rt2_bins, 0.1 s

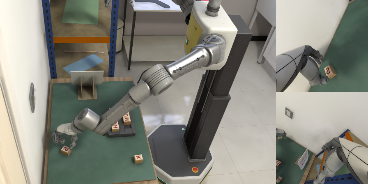R 537 2 567, 0 0 -100, 100 0 0, 104, tips 9 -10 133, 25 112 135, 7 113 135, -11 113 131. L 791 459 72, 9 18 -98, -88 47 0, 50, tips 13 -18 134, 26 -84 135, 7 -84 136, -11 -43 71. Base. Camera 665 1360 1223, -15 -73 -66, -99 11 10

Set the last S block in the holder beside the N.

0 128 128 128 128 128 128 0 128 128 128 128 128 128 128 128 128 128 128 128 128 128 128 128 128 128 131 128 128 128 128 128 128 128 128 128 128 128 128 128 128 128
